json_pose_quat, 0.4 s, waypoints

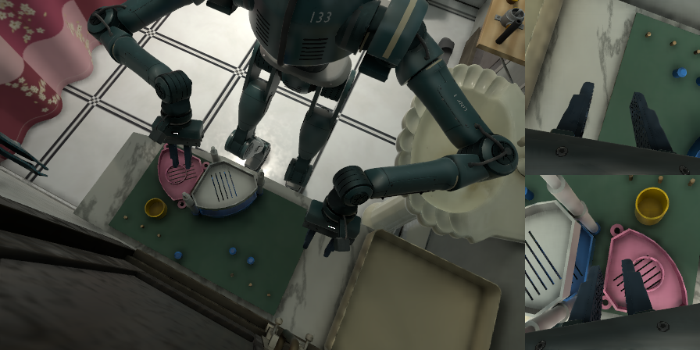R 459 -125 145, 46 18 -87, 36 -93 0, 21. L 498 272 155, 47 4 -88, 9 -100 0, 40. Base. Camera 655 178 899, -33 -13 -94, -45 89 3
{"right": {"position": [0.459, -0.125, 0.145], "rotation": [0.046, -0.951, -0.175, -0.249], "gripper": 0.021}, "left": {"position": [0.498, 0.272, 0.155], "rotation": [0.010, -0.969, -0.046, -0.242], "gripper": 0.040}, "base": [0.000, 0.000, 0.000]}

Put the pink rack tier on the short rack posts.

{"right": {"position": [0.456, -0.227, 0.066], "rotation": [0.051, -0.948, -0.203, -0.241]}}
